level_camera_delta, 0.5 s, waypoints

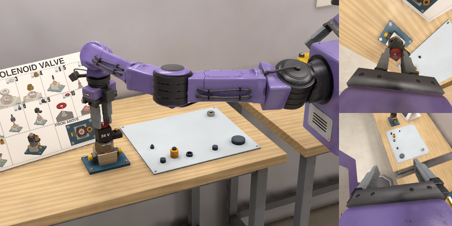R 420 609 1548, -74 67 -5, -18 -14 97, 94. L -215 798 1490, 0 100 0, 63 0 78, 33. Base. Camera 1782, -1 46 89, 100 2 0

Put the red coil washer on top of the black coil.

R500500500 L500504500500500500498 B500500500
